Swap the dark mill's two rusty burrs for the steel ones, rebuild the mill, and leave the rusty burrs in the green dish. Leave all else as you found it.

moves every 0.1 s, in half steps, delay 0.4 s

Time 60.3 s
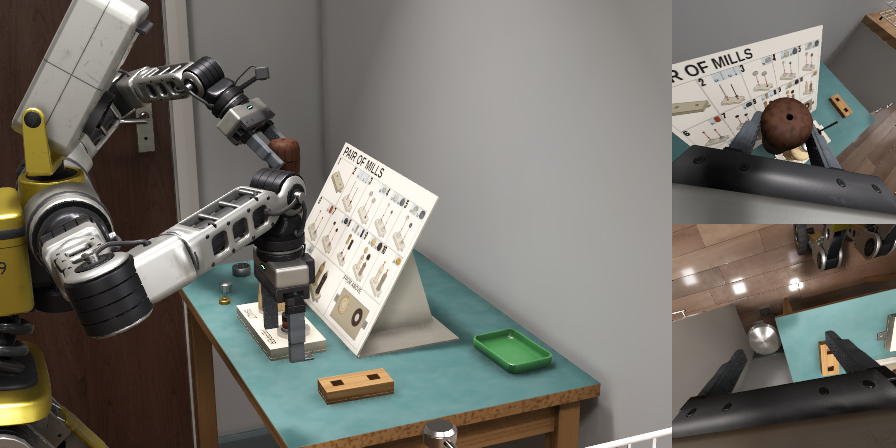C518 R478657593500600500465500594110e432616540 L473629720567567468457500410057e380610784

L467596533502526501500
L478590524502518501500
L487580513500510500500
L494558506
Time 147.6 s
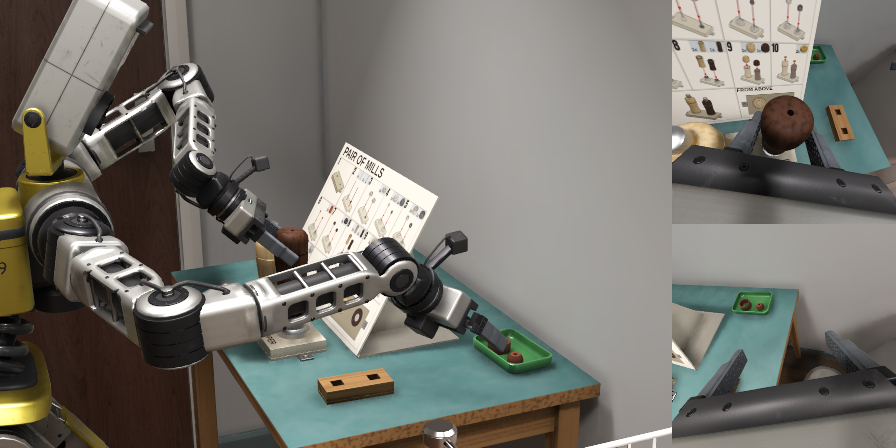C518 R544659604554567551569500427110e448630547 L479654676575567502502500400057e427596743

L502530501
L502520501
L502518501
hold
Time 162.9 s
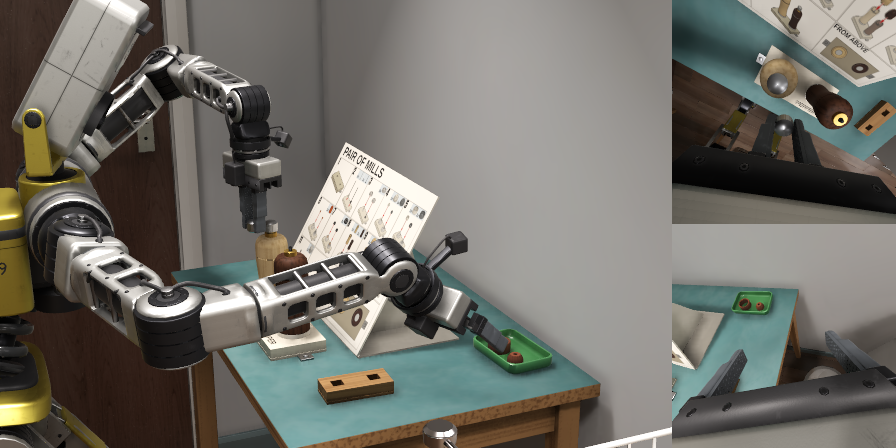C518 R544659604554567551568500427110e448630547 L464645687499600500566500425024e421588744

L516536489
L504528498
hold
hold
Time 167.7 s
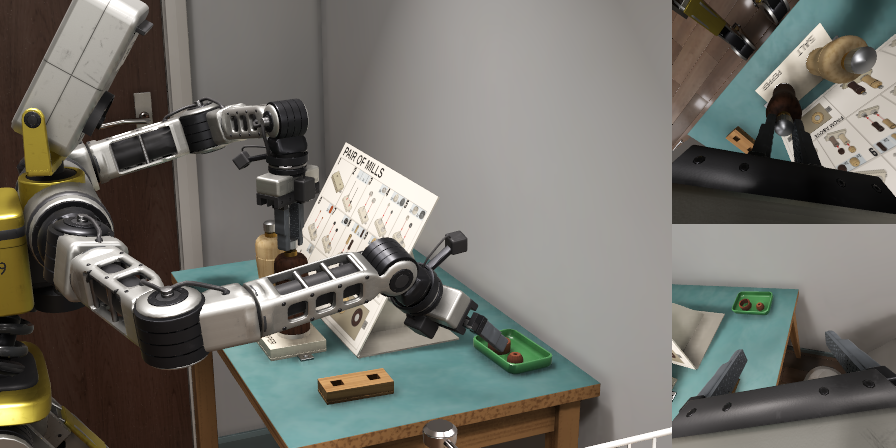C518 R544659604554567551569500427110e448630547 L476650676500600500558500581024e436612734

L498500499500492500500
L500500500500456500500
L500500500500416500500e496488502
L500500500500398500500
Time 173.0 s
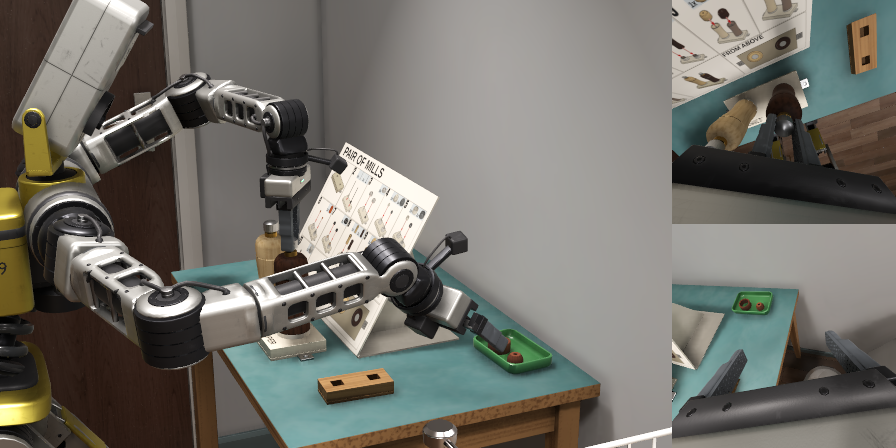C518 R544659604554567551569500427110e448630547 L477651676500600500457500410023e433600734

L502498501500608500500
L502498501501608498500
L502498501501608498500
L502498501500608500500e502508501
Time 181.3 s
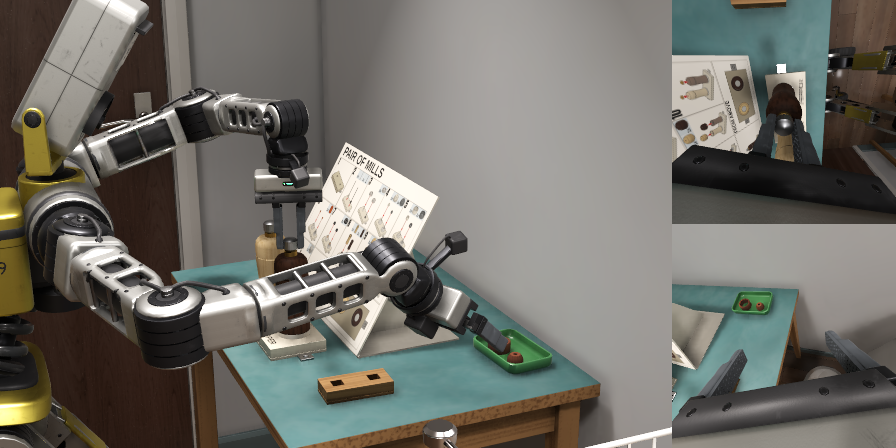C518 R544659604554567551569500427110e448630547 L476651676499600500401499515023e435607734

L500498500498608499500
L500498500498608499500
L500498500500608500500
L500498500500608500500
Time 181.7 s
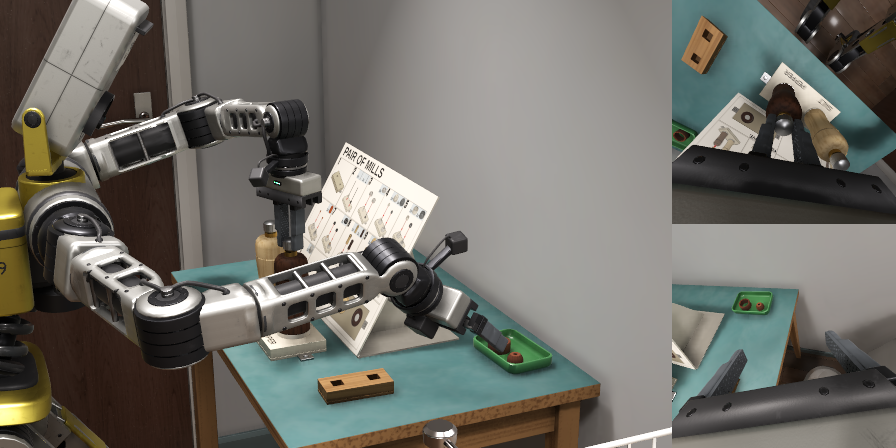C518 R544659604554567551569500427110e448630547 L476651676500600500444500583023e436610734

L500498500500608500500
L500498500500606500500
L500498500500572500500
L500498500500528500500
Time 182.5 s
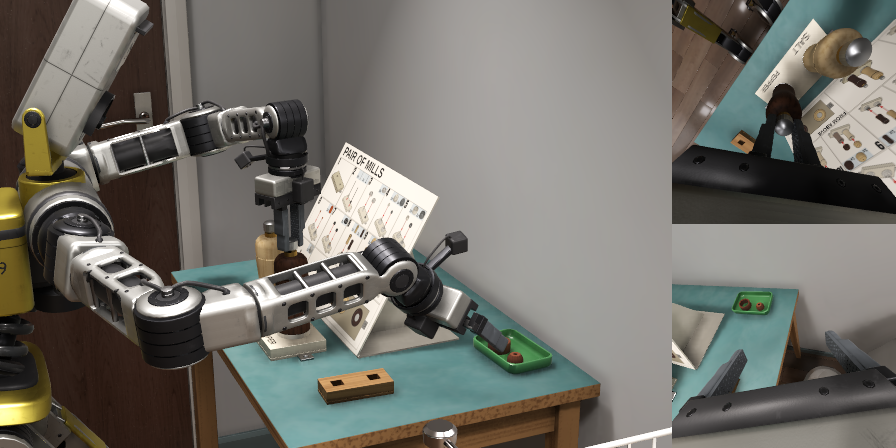C518 R544659604554567551569500427110e448630547 L476651676500600500567500574023e437613734

hold
hold
L498502499500496500500
L498502499500464500500
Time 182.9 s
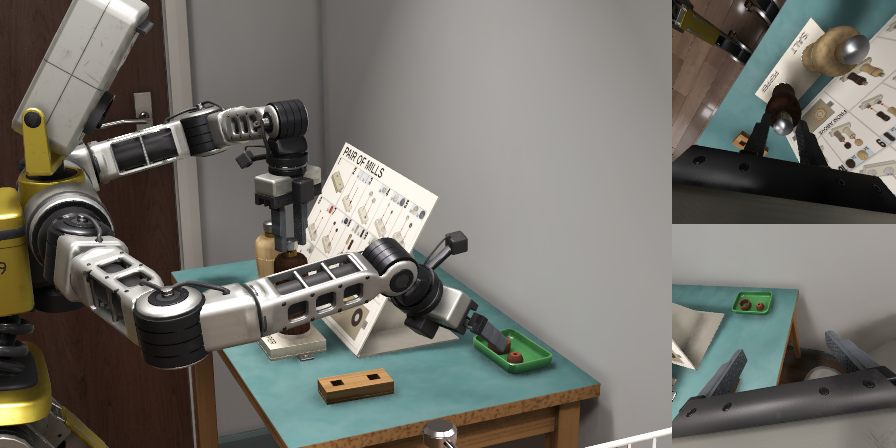C518 R544659604554567551569500427110e448630547 L477650676500600500568500574037e437613734

L500500500500422500500
L500500500500398500500e496486502
L500500500500392500500
L500500500500392500500
L500500500498392499500
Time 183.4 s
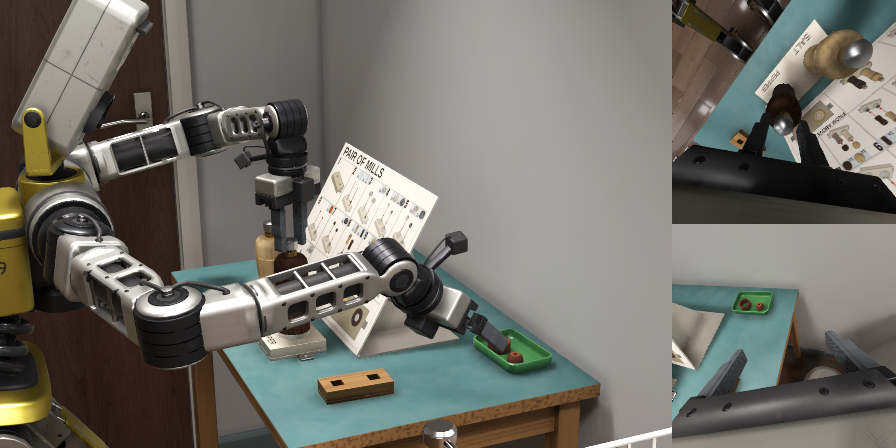C518 R544660604554567551569500427110e448630547 L477651676500600500552500585037e437612734

L500500500500392500500
L500500500500392500500
L500500500500392500500
L499500502500392500500
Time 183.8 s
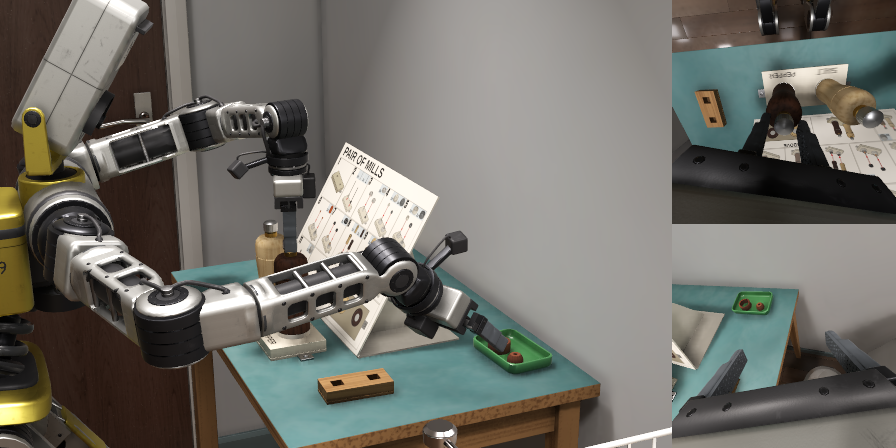C518 R544660604554567551569500427110e448630547 L477651676500600500475500597037e436610734

L500500500500392500500
L500500500500392500500
L500500500498392499500e494484501
L500500500498392499500
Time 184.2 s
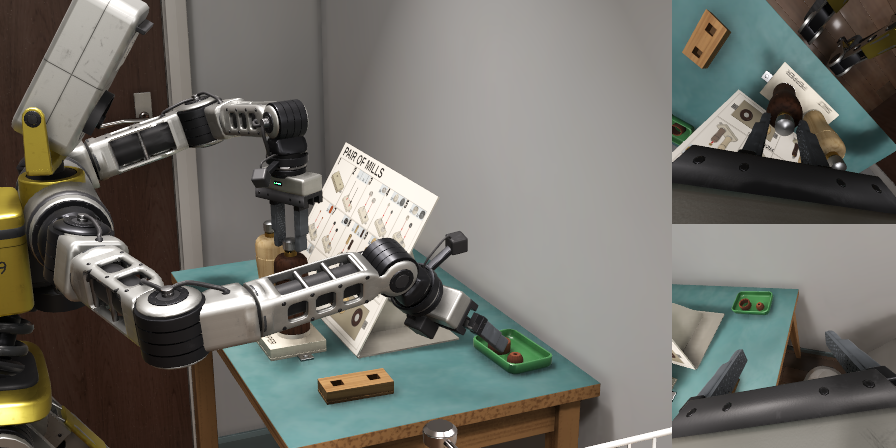C518 R544660604554567551569500427110e448630547 L476651676500600500412500548037e435608734

L500500500500392500500
L500500500500392500500
L500500500500392500500
L500500500500392500500
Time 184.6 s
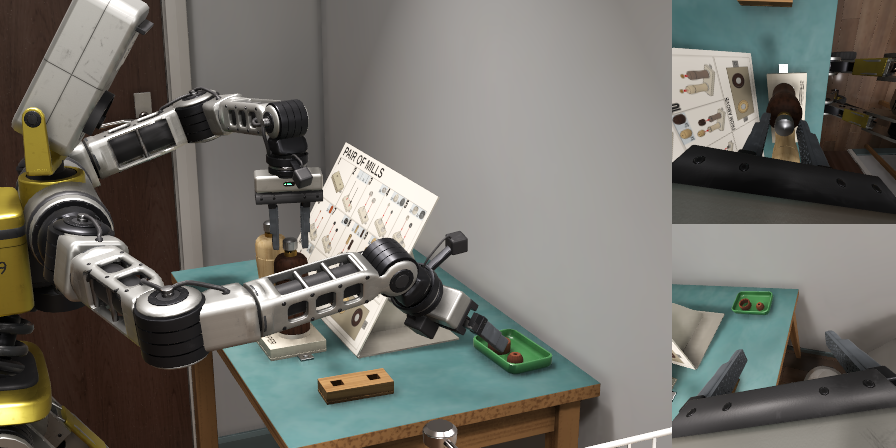C518 R544660604554567551569500427110e448630547 L477651676500600500405500469037e434605734

L500500500500392500500e493478496
L500500500500392500500
L500500500500394500500
L500500500500394500500
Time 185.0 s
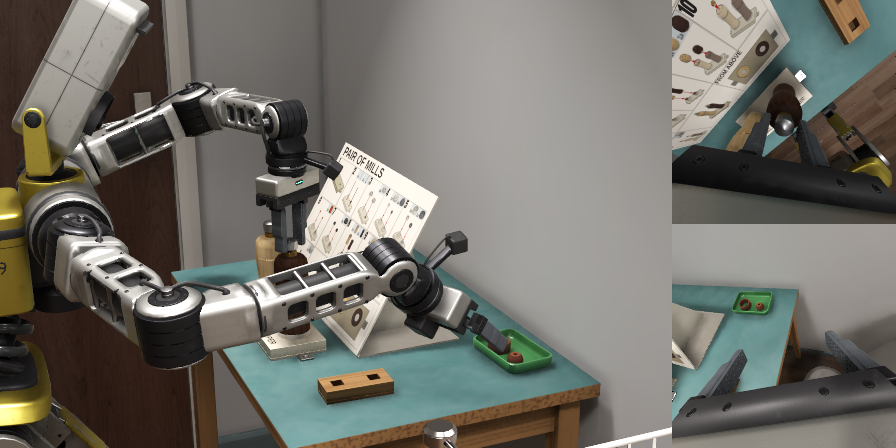C518 R544659604554567551569500427110e448630547 L477651676500600500457500409037e433602734

L500500500500392500500
L500500500500392500500
L500500500500392500500
L500500500500392500500
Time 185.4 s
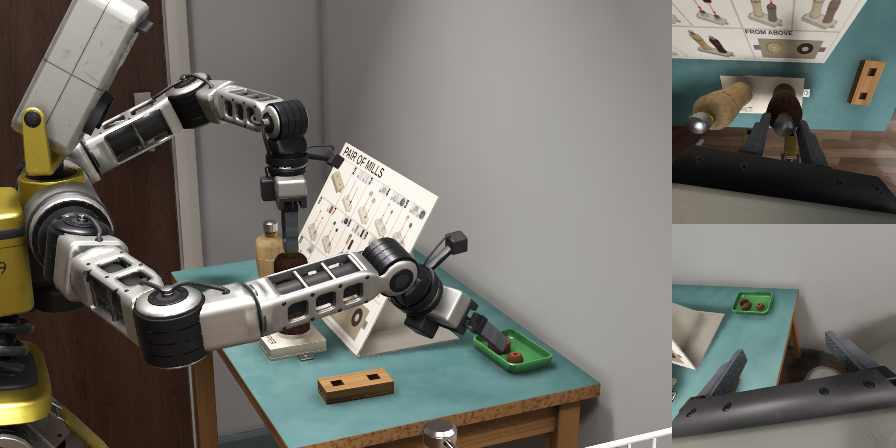C518 R544659604554567551569500427110e448630547 L477651676500600500536500407037e432597733

L500500500500392500500e489474488
L500500500500396500500
L500500500500428500500
hold
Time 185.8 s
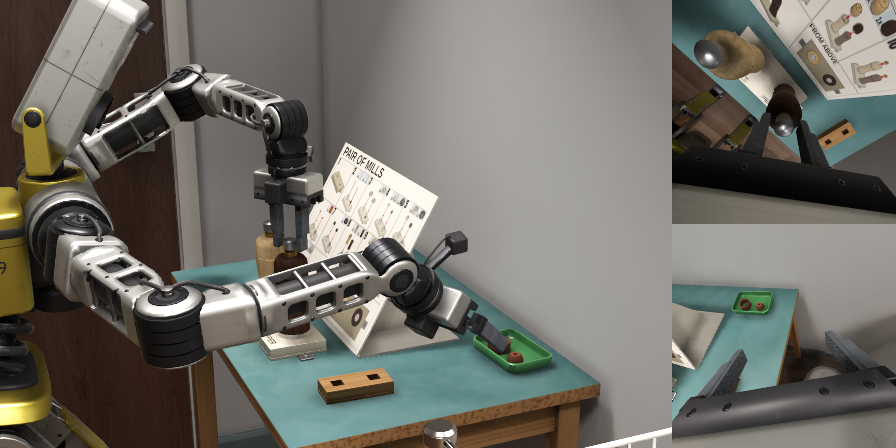C518 R544660604554567551569500427110e448630547 L477651676500600500593500462037e430593731

hold
L500500500500500500476
hold
hold
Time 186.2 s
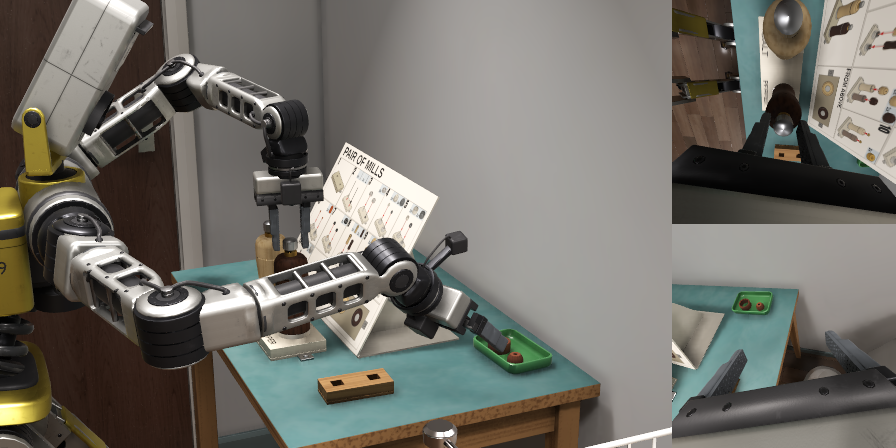C518 R544659604554567551569500427110e448630547 L477651676500600500597500524037e428589730

hold
L502500501500504500500
L502500501500536500500
L502500501500578500500
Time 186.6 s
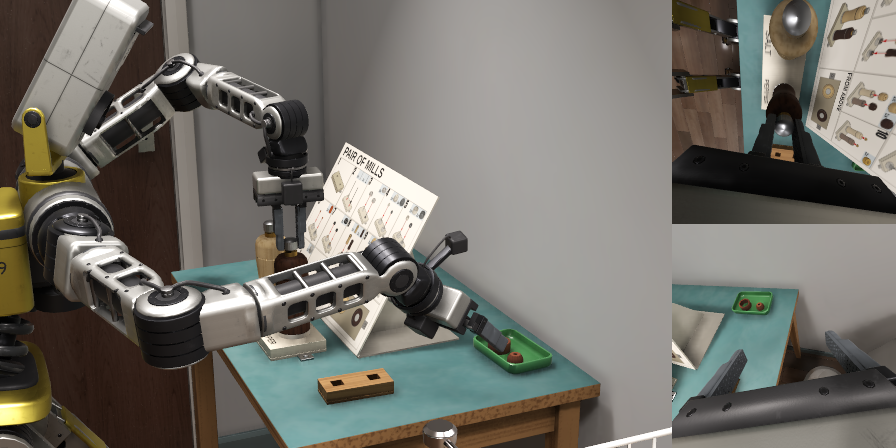C518 R544659604554567551569500427110e448630547 L476651676500600500597500524023e428589730

L500500500500602500500
L500500500500608500500
L502500501500608500500
L502500501500608500500
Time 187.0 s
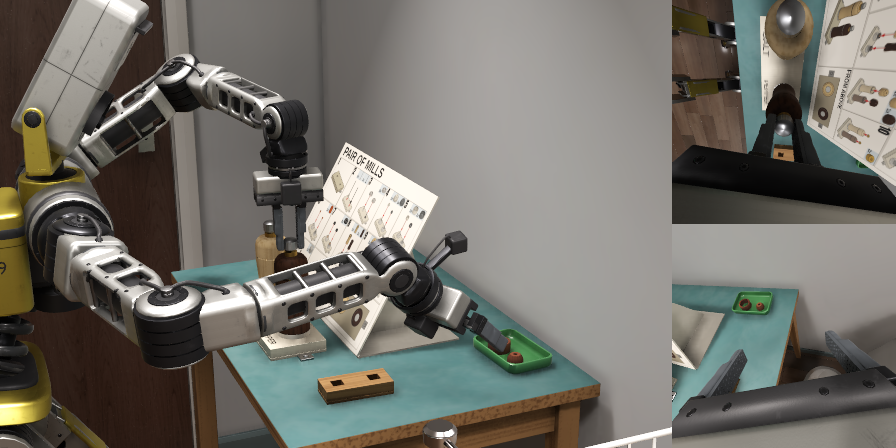C518 R544659604554567551569500427110e448630547 L476651676500600500599500513023e429590730

L502500501500608500500
L502500501500608500500
L500500500500608500500
L502500501500608500500
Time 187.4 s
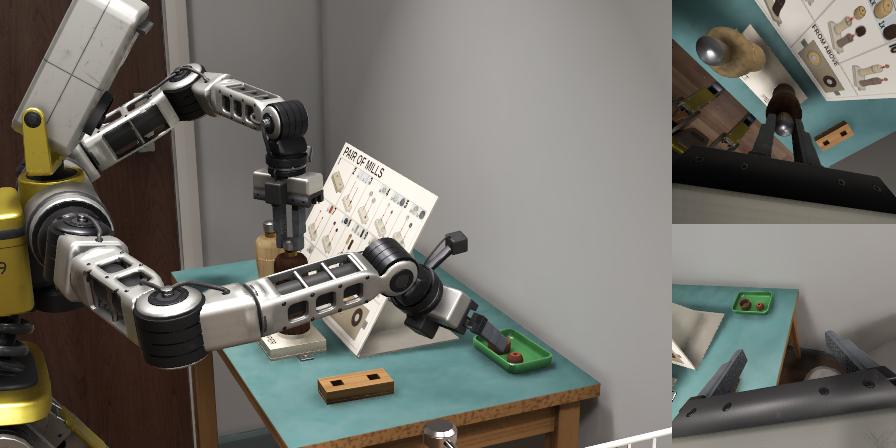C518 R544659604554567551569500427110e448630547 L476651676500600500573500431023e431596733

L502500501500608500500
L502498501500608500500
L502498501500608500500
L500498500500608500500
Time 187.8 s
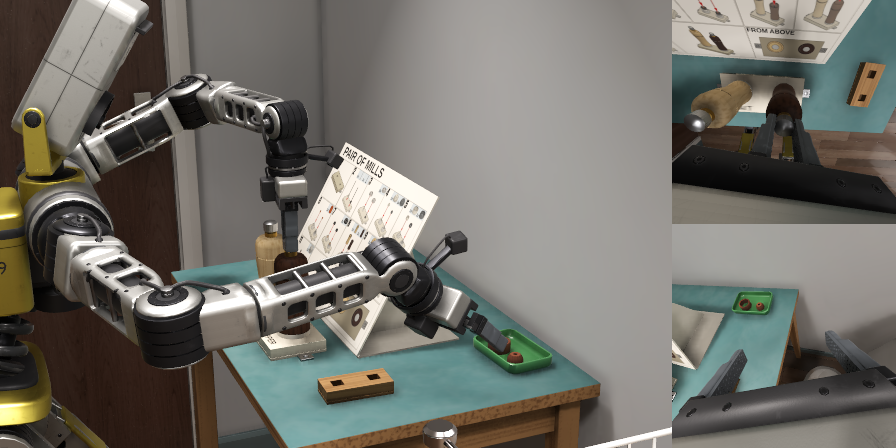C518 R544659604554567551569500427110e448630547 L476651676500600500500500400023e433601734

L500498500500608500500
L502498501500608500500
L502498501500608500500
L502498501500608500500e502508501
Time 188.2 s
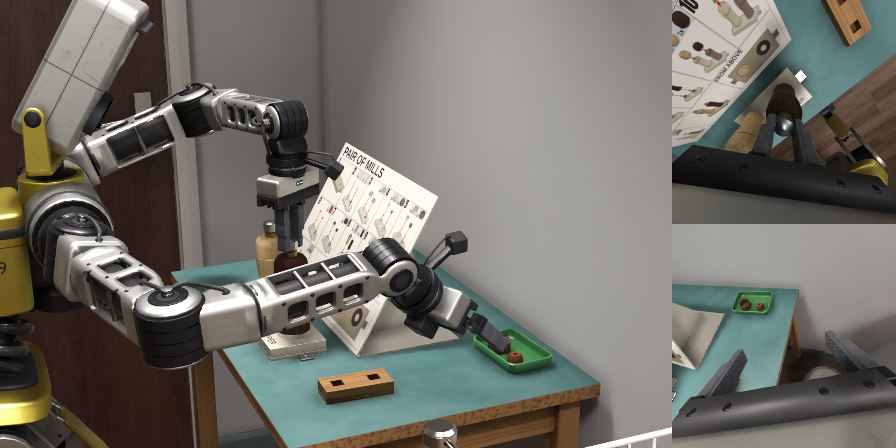C518 R544659604554567551569500427110e448630547 L476651676500600500427500432023e434605734

L502498501500608500500
L500498500500608500500
L502498501500608500500
L502498501500608500500
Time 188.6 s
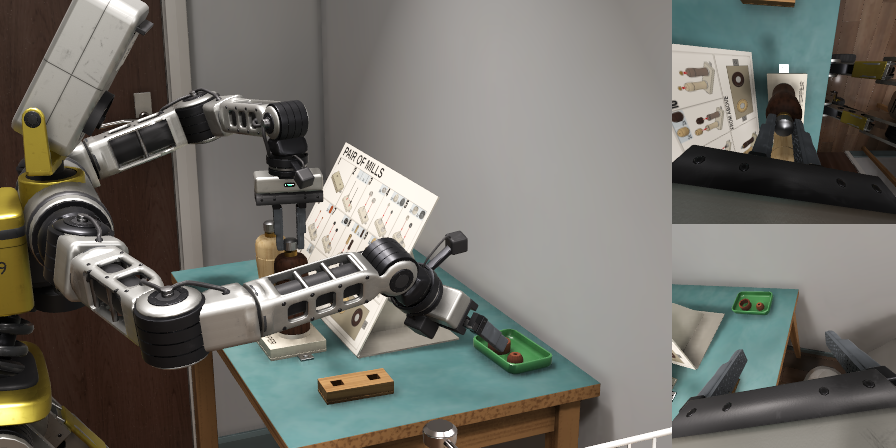C518 R544659604554567551569500427110e448630547 L476651676500600500400500506023e435607734

L502498501500608500500
L502498501498608499500
L500498500498608499500
L500498500500608500500
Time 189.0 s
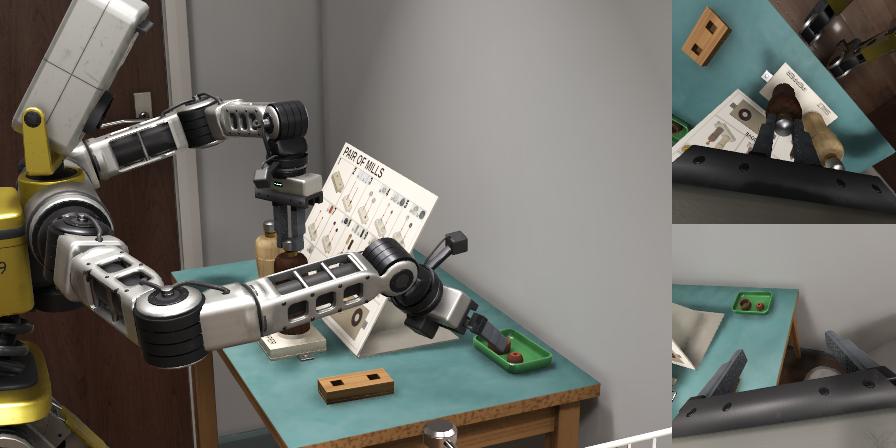C518 R544659604554567551569500427110e448630547 L476651676500600500436500577023e436610734

L502498501500608500500
L502498501500606500500
L500498500500572500500
L500498500500528500500
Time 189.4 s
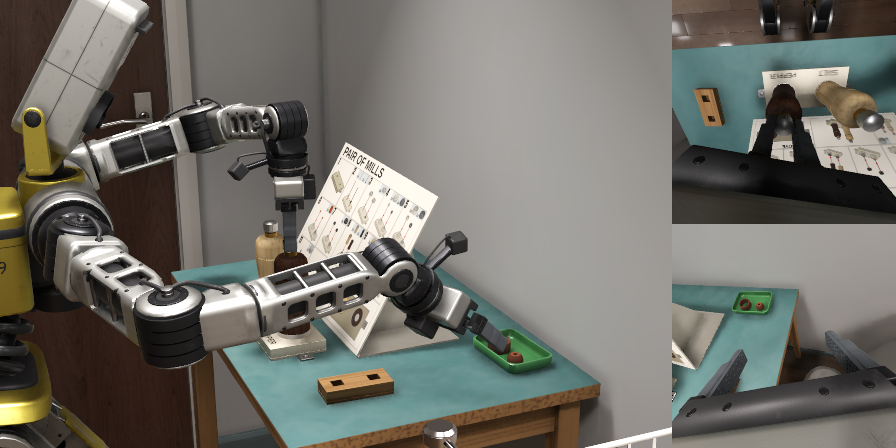C518 R544660604554567551569500427110e448630547 L476651676500600500512500599023e437612734

hold
hold
L502498501500500500514
hold
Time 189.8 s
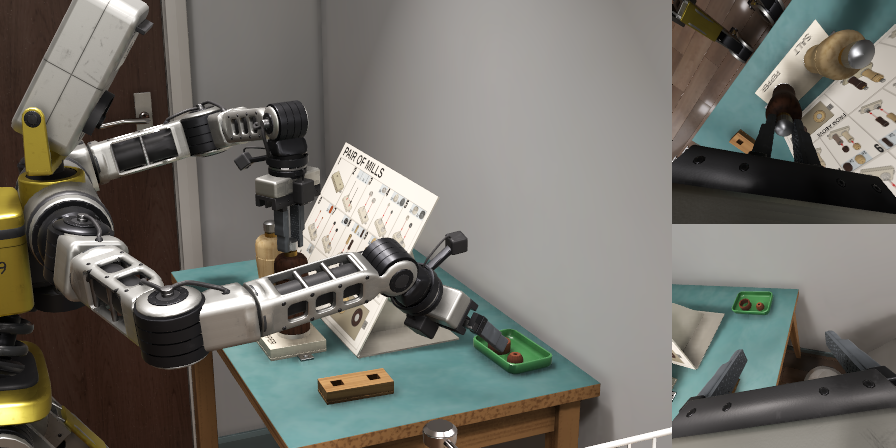C518 R544659604554567551569500427110e448630547 L476651676500600500568500574023e437613734

hold
hold
L498500499500484500500
L498500499500444500500
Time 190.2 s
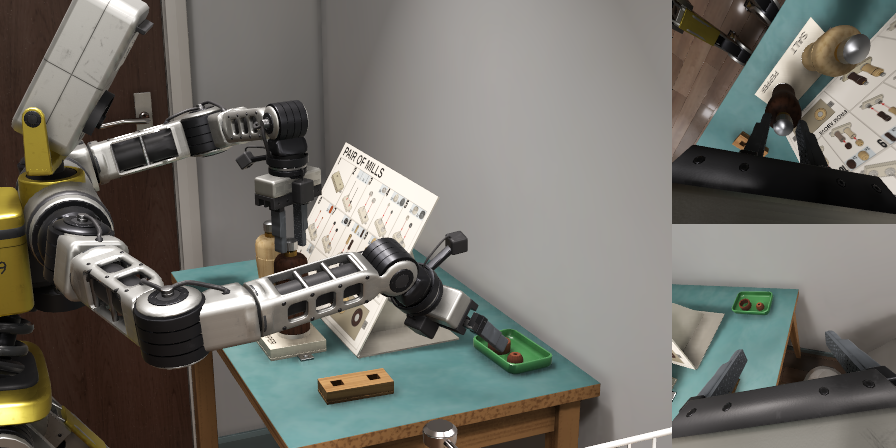C518 R544659604554567551569500427110e448630547 L477651676500600500568500573037e437613734

L500500500500412500500
L500500500500400500500
L500500500500396500500
L500500500500396500500e496488502
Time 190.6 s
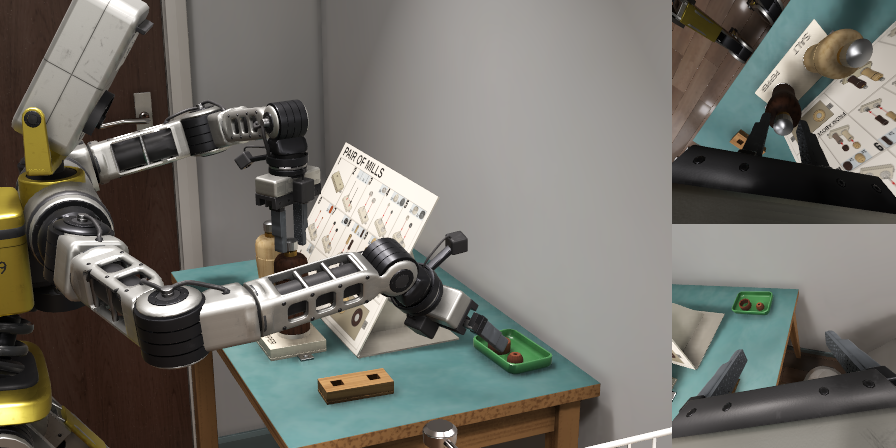C518 R544659604554567551569500427110e448630547 L477651676500600500560500580037e437613734

L500500500500398500500
L500500500500398500500
L500500500500398500500
L500500500498396499500
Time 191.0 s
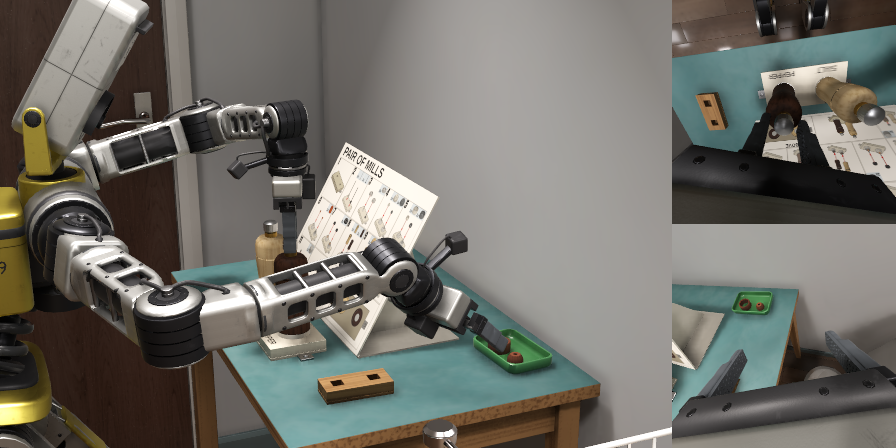C518 R544659604554567551569500427110e448630547 L477651676500600500479500598037e436611734

L500500500498396499500
L500500500500398500500
L500500500500398500500e494482498
L500500500500398500500
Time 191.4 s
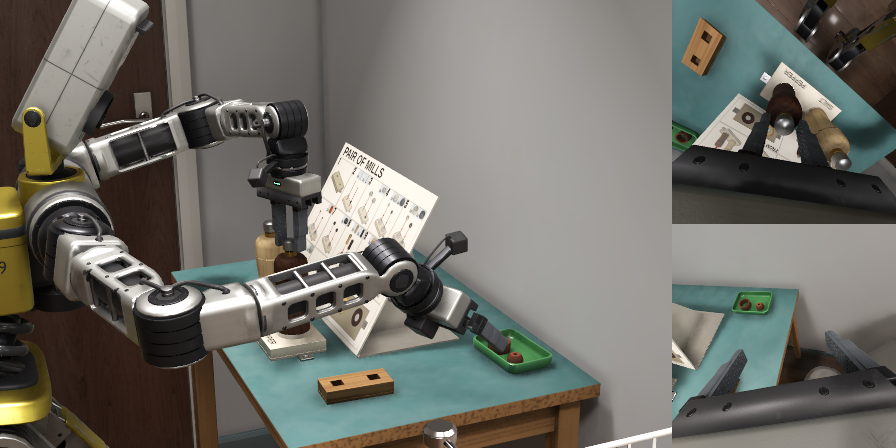C518 R544660604554567551569500427110e448630547 L477651676500600500423500564037e436609734

L500498500500396500500
L500500500500396500500
L500500500500398500500
L500500500500398500500
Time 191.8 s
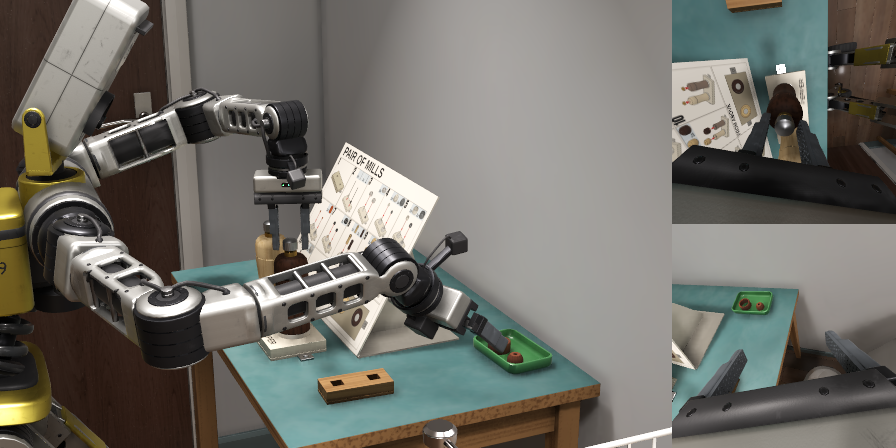C518 R544660604554567551569500427110e448630547 L477651676500600500402500482037e435606734

L500500500500398500500
L500500500500398500500
L500500500500412500500
L500500500500452500500
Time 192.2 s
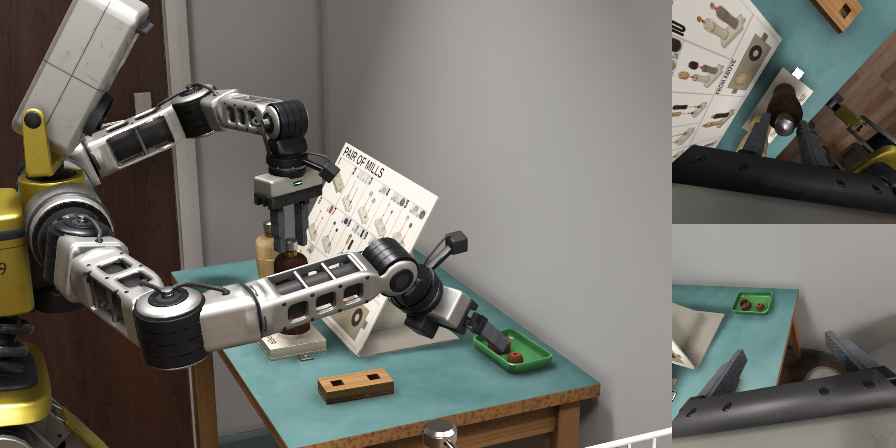C518 R544659604554567551569500427110e448630547 L477651676500600500443500418037e434603734

hold
hold
L500500500500500500476
hold
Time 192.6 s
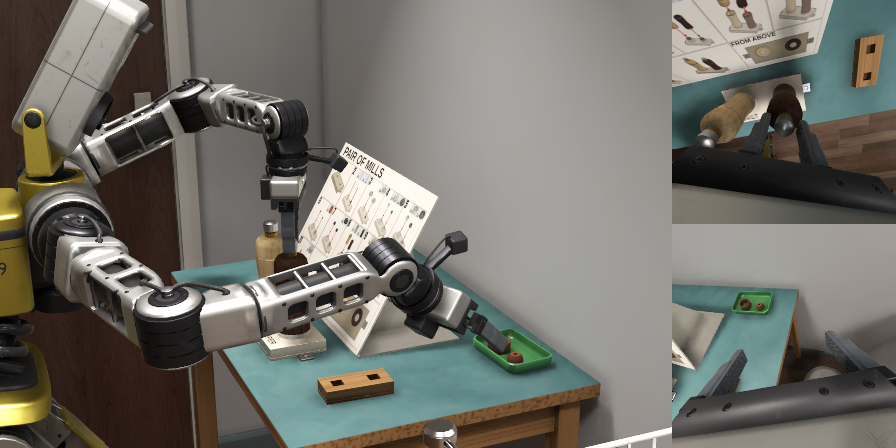C518 R544659604554567551569500427110e448630547 L477651676500600500499500400037e433600733

hold
hold
L500500500500518500500
L500500500500560500500
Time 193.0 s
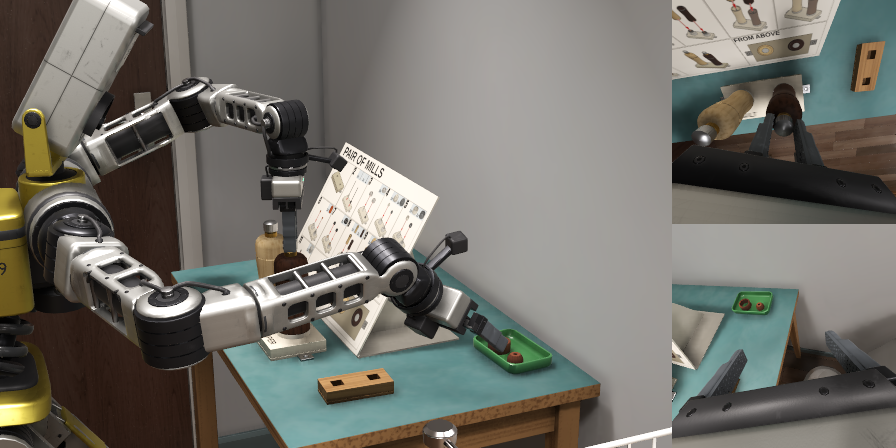C518 R544659604554567551569500427110e448630547 L477651676500600500499500400024e433600733

L500500500500594500500
L500500500500606500500
L500500500500608500500
L500500500500608500500e502510504
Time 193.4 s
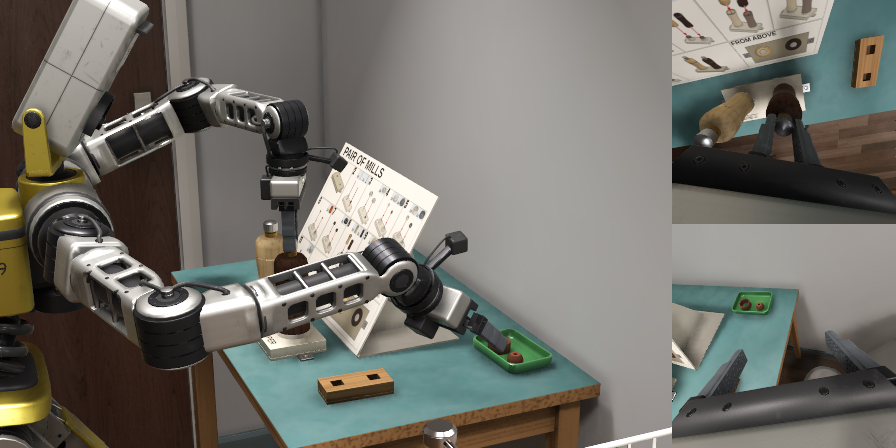C518 R544659604554567551569500427110e448630547 L477651676500600500479500402024e433601734

L500500500500610500500
L502500501500610500500
L502500501500608500500
L502500501500608500500
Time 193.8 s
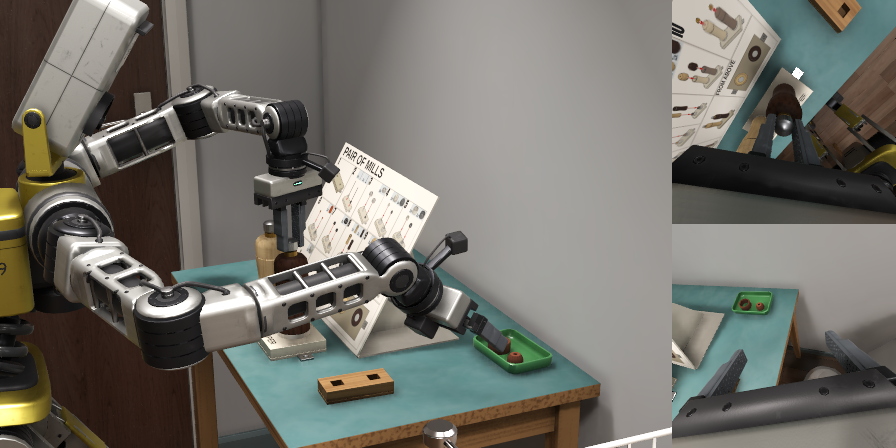C518 R544659604554567551569500427110e448630547 L477651676500600500415500447024e434605734

L502500501500608500500
L502500501500608500500
L502500501500610500500
L502500501500610500500
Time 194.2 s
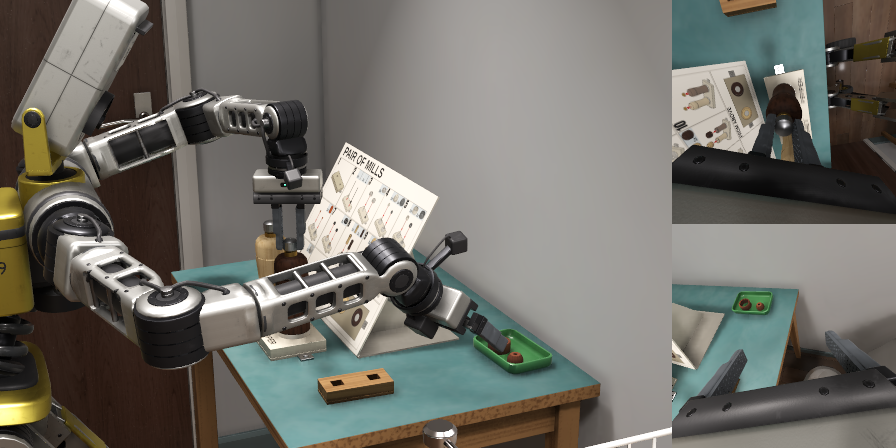C518 R544659604554567551569500427110e448630547 L476651676500600500404500527024e435608734

L502500501500608500500
L502500501500608500500
L502500501500604500500
L502500501500592500500
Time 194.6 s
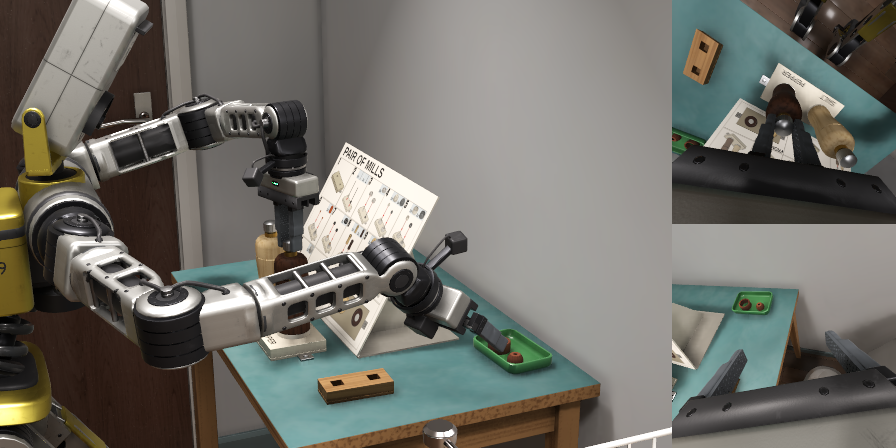C518 R544659604554567551569500427110e448630547 L476651676500600500454500589024e436610734

L503500499500580500500
L503500499500566500500
L503500499500552500500
L500500500500540500500
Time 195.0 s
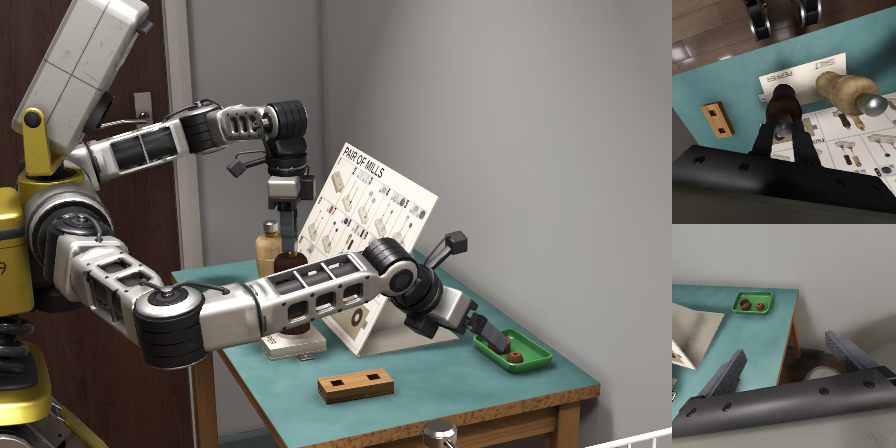C518 R544659604554567551569500427110e448630547 L476651676500600500528500596024e437612734

L500500500501528498500
hold
L500498500500504500500
hold
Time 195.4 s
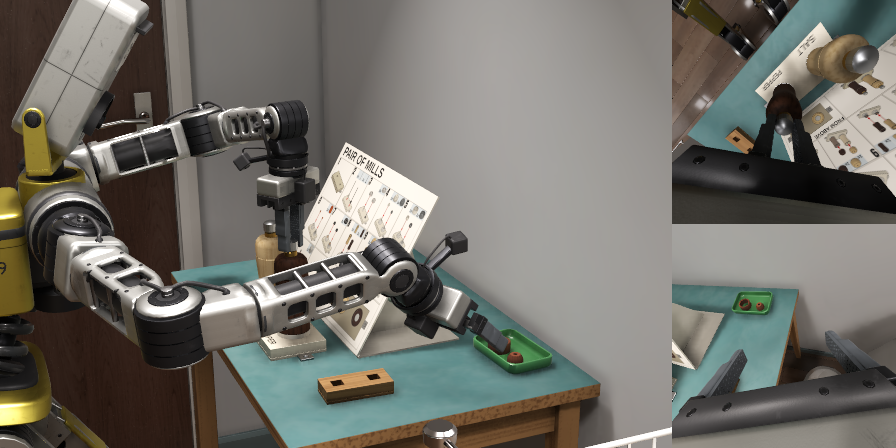C518 R544659604554567551569500427110e448630547 L477651676500600500561500579023e437613734

hold
hold
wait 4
L499496502500502500521
hold
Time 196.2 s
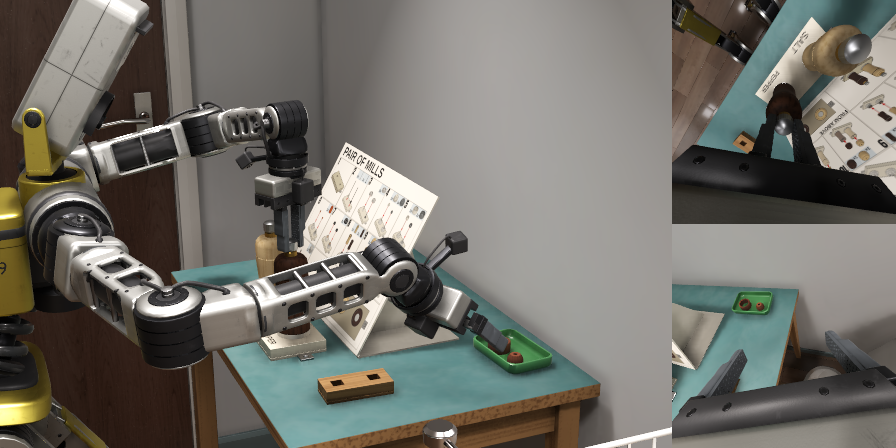C518 R544659604554567551569500427110e448630547 L477651676500600500568500573023e437613734

L500500500
hold
L500498500
L500476500
L497454501500500500540e492462495
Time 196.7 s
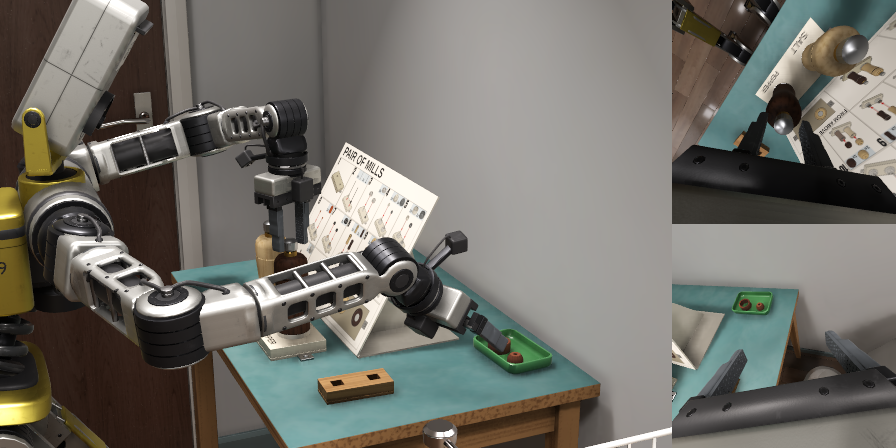C518 R544659604554567551569500427110e448630547 L476650676500600500569500573044e437613734

L486438503499500497540e485452505
L472432510498500492540e477448521
L448446519495500485535e464452553
L427466525493500481500e455468573
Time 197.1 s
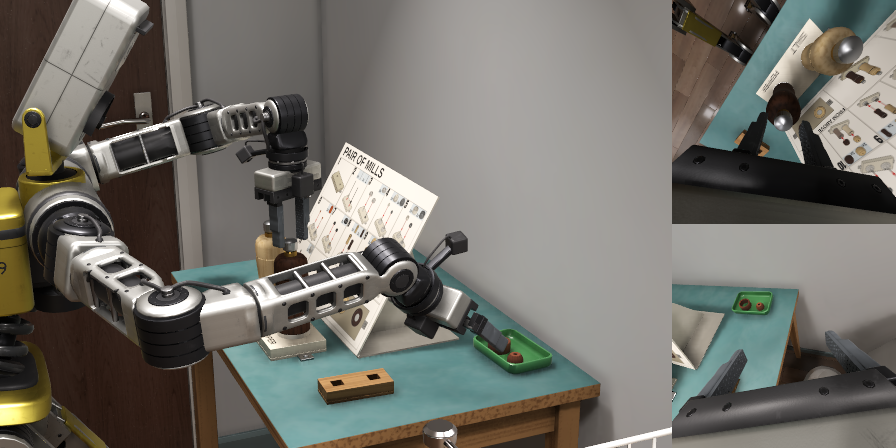C518 R544660604554567551569500427110e448630547 L476646676500600500569500573044e436609733

L419478526491500480500
L422482526493500481500
L437484521494500484500
L454488516496500488500
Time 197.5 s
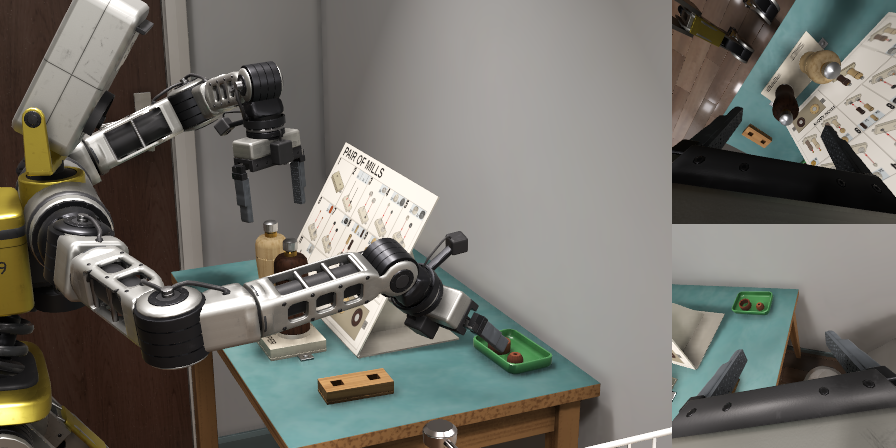C518 R544659604554567551569500427110e448630547 L466634680510599497568495573110e429600743

L476494508
hold
hold
hold
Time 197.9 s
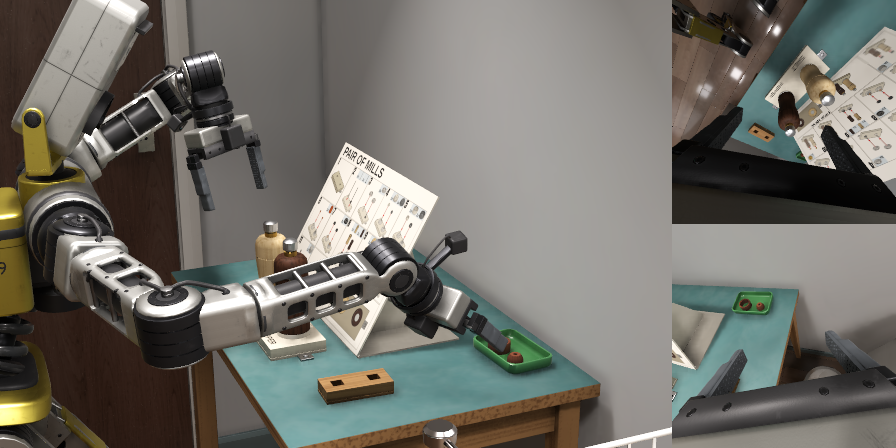C518 R544659604554566551569500427110e448630547 L452631685523597492567490573110e421599755

hold
hold
hold
L501502498
hold
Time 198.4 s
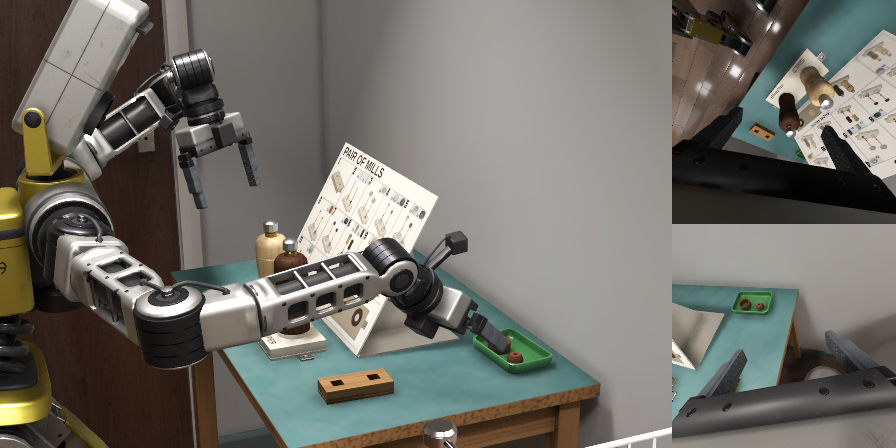C518 R544659604554567551569500427110e448630547 L451630685523597492567490573110e420598756

hold
hold
hold
hold
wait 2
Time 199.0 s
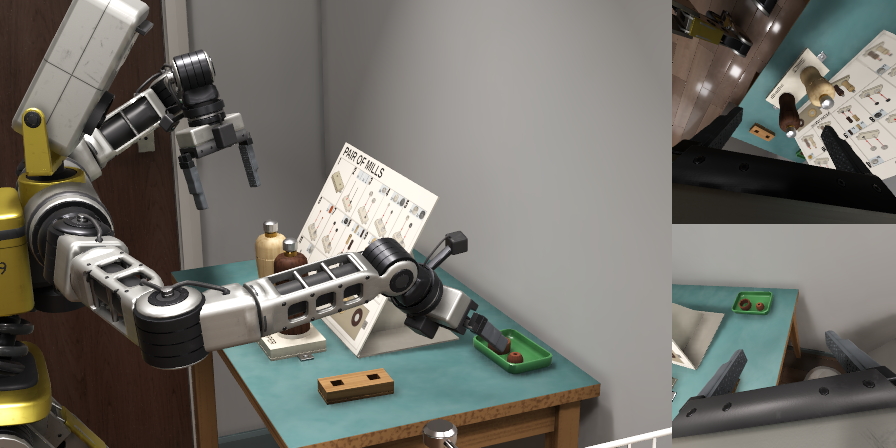C518 R544659604554567551569500427110e448630547 L451631685523597492567490573110e420599756

hold
hold
hold
hold
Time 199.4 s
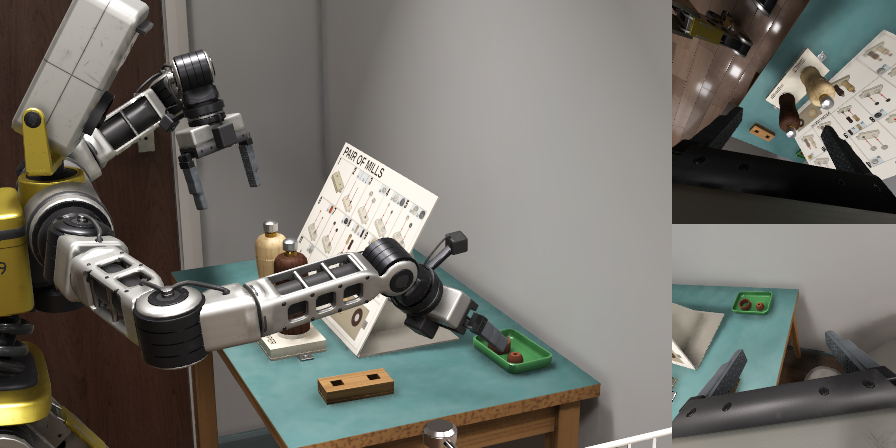C518 R544659604554567551569500427110e448630547 L451631685523597492567490573110e420599756

hold
hold
hold
hold
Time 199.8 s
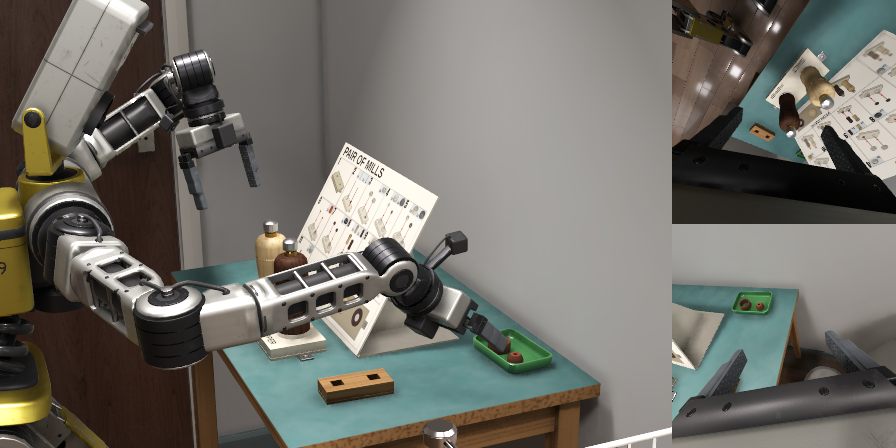C518 R544659604554567551569500427110e448630547 L451631685523597492567490573110e420599756

done
